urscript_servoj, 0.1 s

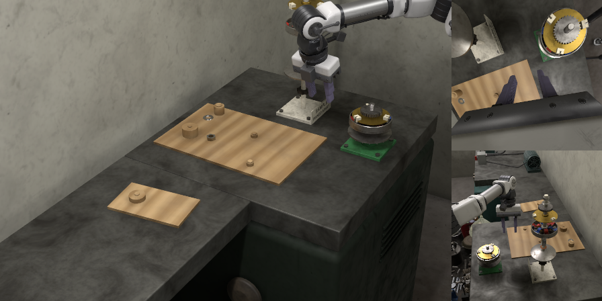R joints 64 111 -88 105 -77 102 151, 691 -138 1015, -10 -28 -96, -93 37 -1, 43. Torso joints 623. Base. Camera 354 1465 1856, 30 -80 -52, -94 -33 -3
servoj([1.1181, 1.9436, -1.5309, 1.8254, -1.3472, 1.7746, 2.6404])
rq_move(155)
set_torso([0.623])
set_base([0.000, 0.000, 0.0000])

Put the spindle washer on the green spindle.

servoj([1.1165, 1.9440, -1.5314, 1.8257, -1.3473, 1.7751, 2.6413])
set_base([0.005, -0.025, 0.0692])
